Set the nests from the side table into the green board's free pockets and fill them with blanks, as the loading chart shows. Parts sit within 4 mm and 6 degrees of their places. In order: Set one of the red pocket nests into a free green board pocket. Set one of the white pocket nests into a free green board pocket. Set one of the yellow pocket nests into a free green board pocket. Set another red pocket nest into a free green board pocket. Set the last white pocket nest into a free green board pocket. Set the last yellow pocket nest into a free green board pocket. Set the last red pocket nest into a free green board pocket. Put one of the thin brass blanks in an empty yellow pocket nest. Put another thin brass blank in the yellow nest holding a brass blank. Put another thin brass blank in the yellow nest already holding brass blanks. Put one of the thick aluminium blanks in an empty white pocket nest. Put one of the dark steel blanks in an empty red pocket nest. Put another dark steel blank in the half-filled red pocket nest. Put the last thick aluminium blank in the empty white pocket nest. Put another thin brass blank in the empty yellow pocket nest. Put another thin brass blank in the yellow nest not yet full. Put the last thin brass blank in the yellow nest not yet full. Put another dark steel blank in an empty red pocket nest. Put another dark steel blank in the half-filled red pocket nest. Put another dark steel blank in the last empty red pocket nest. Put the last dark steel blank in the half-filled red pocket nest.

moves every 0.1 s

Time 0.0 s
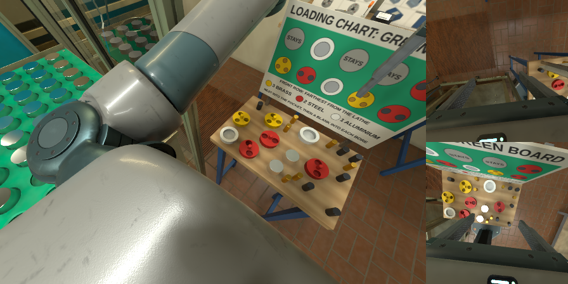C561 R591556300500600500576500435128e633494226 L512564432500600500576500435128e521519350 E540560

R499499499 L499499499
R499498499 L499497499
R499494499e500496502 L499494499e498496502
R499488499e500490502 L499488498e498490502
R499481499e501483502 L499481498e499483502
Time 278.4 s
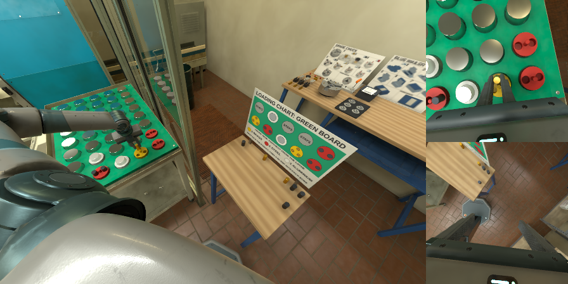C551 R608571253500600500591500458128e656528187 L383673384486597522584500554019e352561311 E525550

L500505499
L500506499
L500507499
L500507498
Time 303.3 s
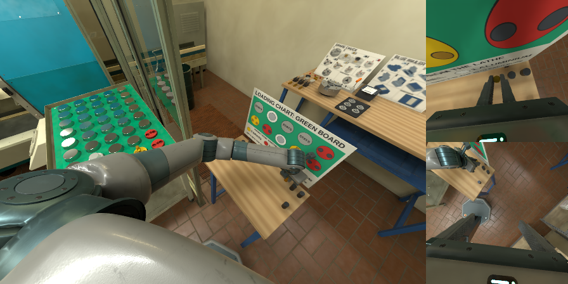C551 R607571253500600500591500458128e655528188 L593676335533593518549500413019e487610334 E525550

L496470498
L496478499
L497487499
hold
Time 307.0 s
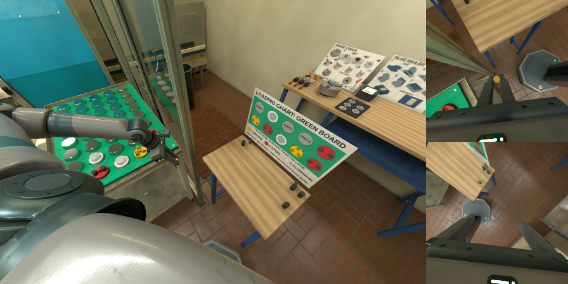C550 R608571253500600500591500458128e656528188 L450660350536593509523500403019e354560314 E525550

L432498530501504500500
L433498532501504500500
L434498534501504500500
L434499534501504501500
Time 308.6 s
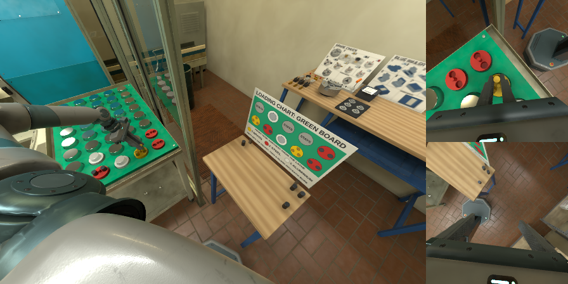C551 R608571253500600500591500458128e656528188 L393669380537593505513500401019e351557310 E525550

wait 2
L501499499
L502499498
L502498498
L502498498
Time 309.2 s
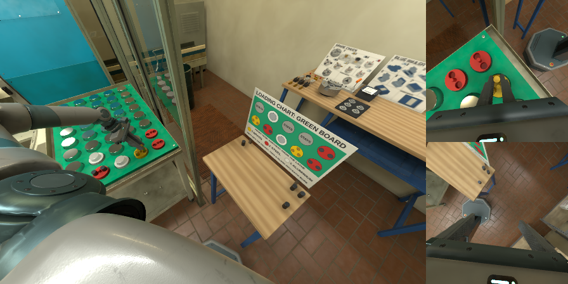C551 R608571253500600500591500458128e656528188 L393670380537593505513500401019e351557310 E525550

hold
hold
L501501500
L501504500
L501506500
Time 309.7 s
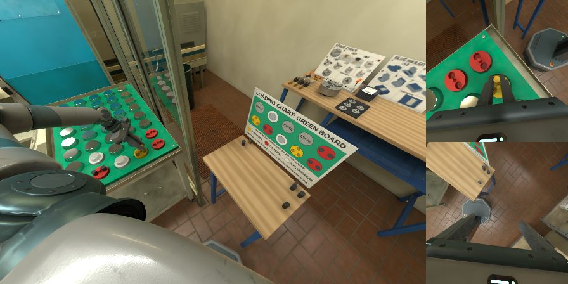C551 R608571253500600500591500458128e656528188 L394670380537593505513500401019e352557310 E525550

L501506499
L501505499
L500504499
L500504499
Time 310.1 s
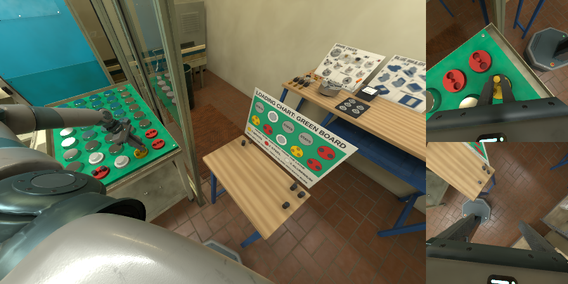C551 R608571253500600500591500458128e656528188 L394673381537593505513500401019e352558311 E525550

L500504498
L500505498
L500506498
L500507499
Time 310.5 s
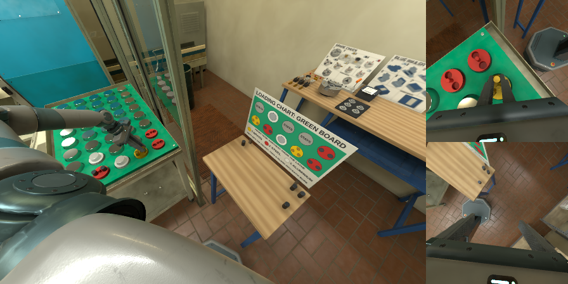C551 R608571253500600500591500458128e656528188 L394675380537593505513500401019e353559312 E525550

L501507499
L501507499
L501505499
L500503499
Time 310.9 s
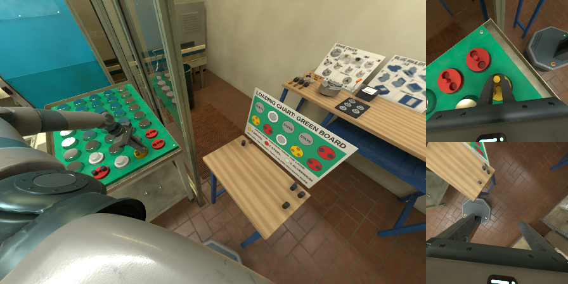C551 R608571253500600500591500458128e656528188 L394677380537593505513500401019e353561312 E525550

hold
hold
L500501499500500500500
hold
hold
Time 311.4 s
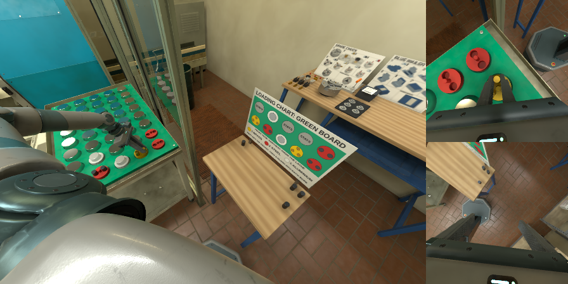C550 R608571253500600500591500458128e656528188 L394677381537593505513500401019e353561313 E525550

L500501499500500500514
L500501499500500500509
hold
L500499499
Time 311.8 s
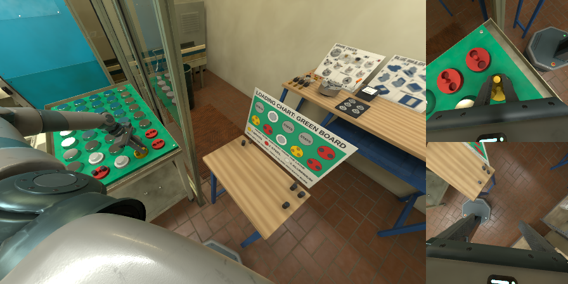C551 R608571253500600500591500458128e656528188 L394678380537593505513500401028e353562313 E525550

L500496499
L500491498
L501483499
L501474498
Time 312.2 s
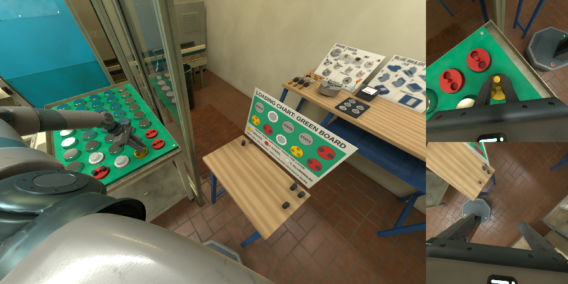C551 R608571253500600500591500458128e656528188 L394675380537593505513500401028e353560312 E525550

L505469496
L512468491
L523473484
L536480475500501501500
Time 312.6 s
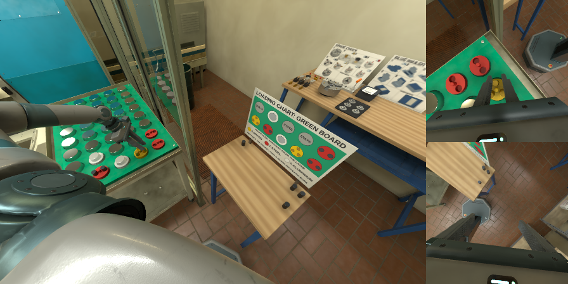C551 R608571253500600500591500458128e656528188 L398666378537593505513500401028e351555309 E525550

L547487468500501502500
L555492463500501503500
L559496460499501503510
L560498460499502503500
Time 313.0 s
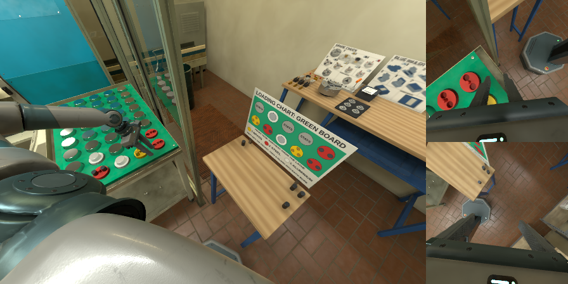C550 R608571253500600500591500458128e656528188 L415664366533594505512500401038e349553307 E525550

L561499460499502503500
L562499461499502503500
L563498462500501503500e513519521
L563498463500501503500
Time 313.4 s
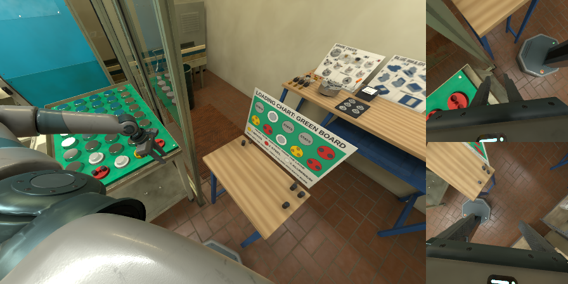C550 R608571253500600500591500458128e656528188 L435664354530595503510500401038e352557311 E525550

L564498465500501503500
L566499467499502504500
L566500470499502504500
L568499474500502504500
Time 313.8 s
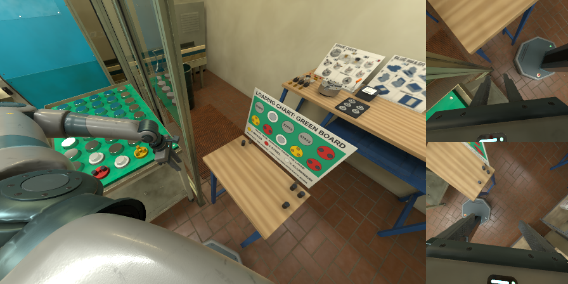C550 R608571253500600500591500458128e656528188 L456664344526597502508500400038e360567321 E525550

L568499478500501504500
L569499480500501504500
L570499482500501504500e568540545
L570499481500502504500
